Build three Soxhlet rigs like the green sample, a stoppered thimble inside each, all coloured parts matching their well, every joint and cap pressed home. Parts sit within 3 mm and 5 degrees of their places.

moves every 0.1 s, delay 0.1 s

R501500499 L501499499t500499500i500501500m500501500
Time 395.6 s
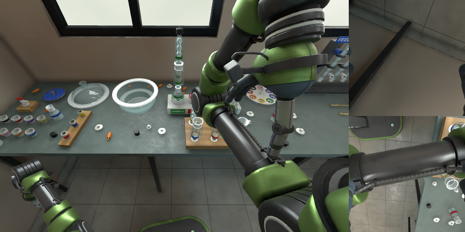C548 R538555297500600500483500599126t500425646i512574647m488574647e529581340 L333698305460588527510533406126t500575645i512426647m488426647e419655251

L501499494t500491500i500509500m500509500
L501499486t500488500i500512500m500512500
L500499480t500489500i500511500m500511500
L500499477t500489500i500511500m500511500
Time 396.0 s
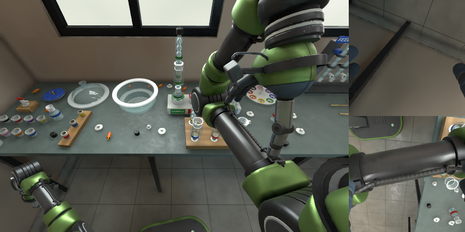C548 R538556297500600500483500599126t500425646i512574647m488574647e529581340 L333698303461588527510533406112t500565646i512436647m488436647e419655250

L500499481t500489500i500511500m500511500
Lt500489500i500511500m500511500
Lt500489500i500511500m500511500
Lt500489500i500511500m500511500
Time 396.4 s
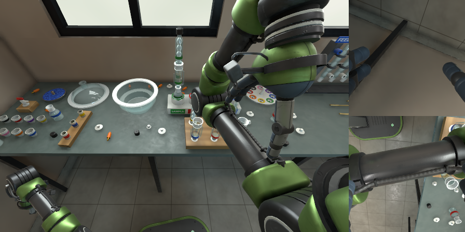C548 R538556297500600500483500599126t500425646i512574647m488574647e529581340 L333698298461588527510533406087t500552646i512449647m488449647e421656247

Lt500489500i500511500m500511500
Lt500489500i500511500m500511500
Lt500493500i500506500m500506500
Lt500490498i500508499m500508499
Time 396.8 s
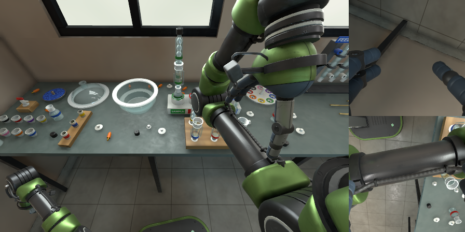C548 R538556297500600500483500599126t500425646i512574647m488574647e529581340 L333698297461588527510533406061t500539646i512462647m488462647e421656247

L501498499t500496500i500504500m500504500
Lt500490498i500508499m500508499
Lt500478494i500517496m500517496
Lt500501500i500501500m500501500
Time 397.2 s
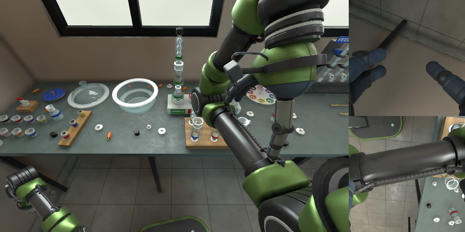C548 R538556297500600500483500599126t500425646i512574647m488574647e529581340 L333698297461588527510533406044t500530645i512469646m488469646e421656247

Lt500508502i500496501m500496501
hold
Li500496501m500496501
R501499499
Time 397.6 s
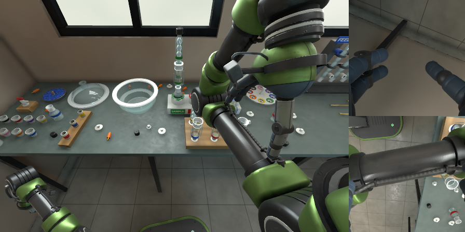C548 R538556297500600500483500599126t500425646i512574647m488574647e529581340 L333697297461588527510533406047t500533645i512469647m488469647e421656247

R501497499 L500496499
R501494499e501495500 L500493499e500494500
R501489499e501491500 L500488499e500489500
R501484499e501486500 L501483500e500483500
R501480499e501481500 L501479500e500479500
